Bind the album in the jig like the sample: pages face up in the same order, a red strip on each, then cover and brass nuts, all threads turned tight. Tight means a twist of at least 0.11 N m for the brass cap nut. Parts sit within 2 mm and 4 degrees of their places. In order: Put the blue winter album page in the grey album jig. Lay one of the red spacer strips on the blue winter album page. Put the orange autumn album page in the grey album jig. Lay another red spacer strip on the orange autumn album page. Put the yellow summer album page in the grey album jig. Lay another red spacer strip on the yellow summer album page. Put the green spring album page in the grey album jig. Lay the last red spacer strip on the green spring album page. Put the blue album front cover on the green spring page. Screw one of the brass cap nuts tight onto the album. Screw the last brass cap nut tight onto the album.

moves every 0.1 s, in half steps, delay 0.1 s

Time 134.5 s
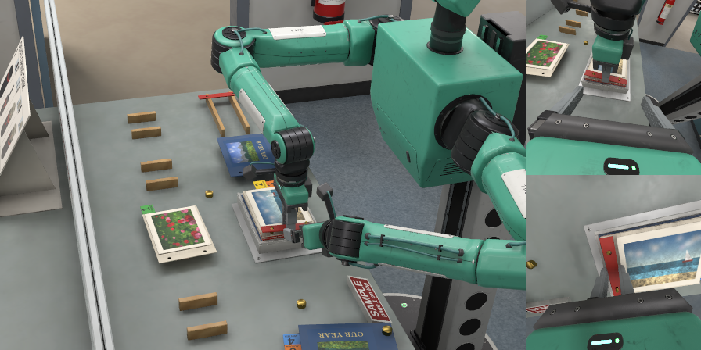C534 R520777606500600500474500597020e487710692 L531761584477554581596500528110e625709498

R501500502500498500500
hold
R501498502499498498500
R501496502501498497500
R501496502501498496500
R503498501502500493500
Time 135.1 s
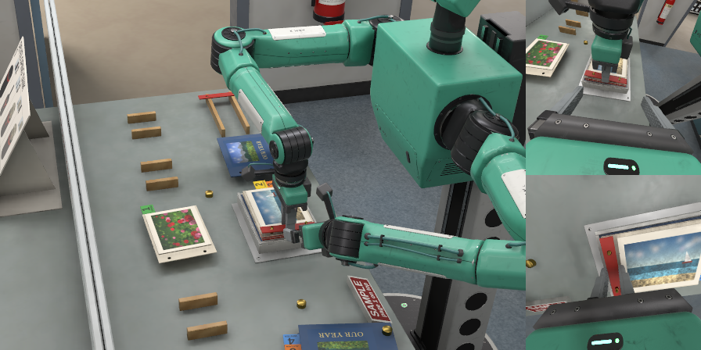C534 R520777605502600501472500596020e487710692 L531761584477554581596500528110e625709498

R503500503502500493500
R501500502502500493500
R501498502501500491500
R501498502502500493500
R501498504501500496500
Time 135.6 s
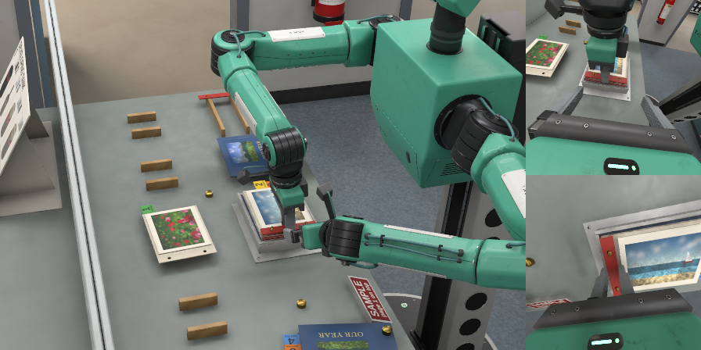C534 R520778605509600502473500596020e487713693 L531761584477554581596500528110e625709498

hold
hold
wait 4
R501500502500500500510
R501498502500500500509
hold
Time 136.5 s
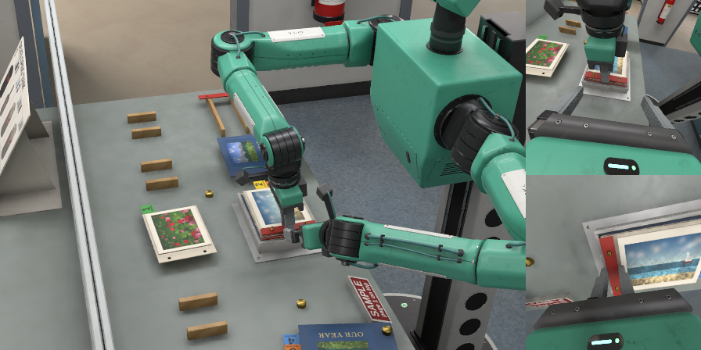C534 R520778606510599502473500596028e487713693 L531761584477554581596500528110e625709498

hold
R503496501
R503490501
R495482504500498500521
R486476507500492500500
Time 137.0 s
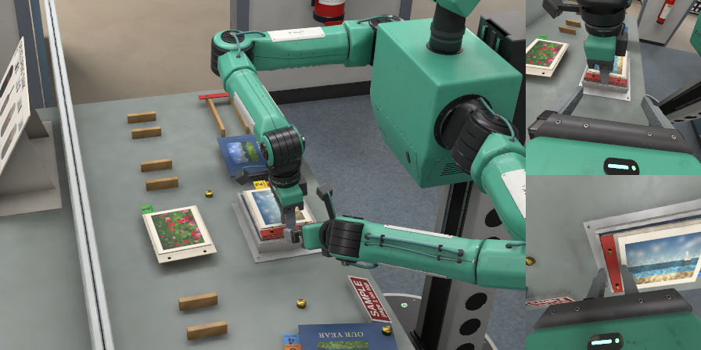C534 R519776605510599503472500596032e487712693 L531761584477554581596500528110e625709498

R467474514498480501500
R448476520496468501500
R424482526494456502500
R401490532492444503500
R388496537493436505500
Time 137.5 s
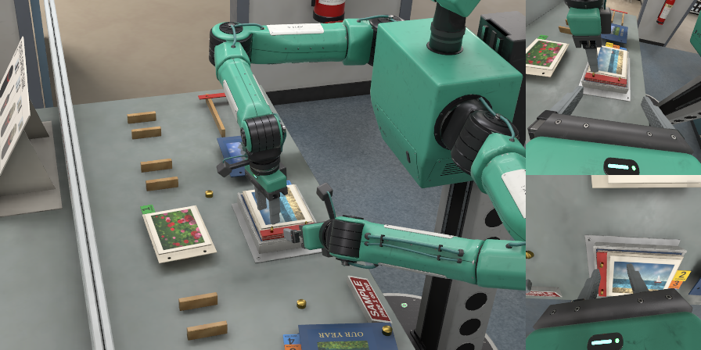C534 R503771611508600502442503582050e485710702 L531761584477554581596500528110e625709498

R382500539493434505500
R382502539493432505500
R382502539495430504500
R380500538496430506500
R380500538496430506500
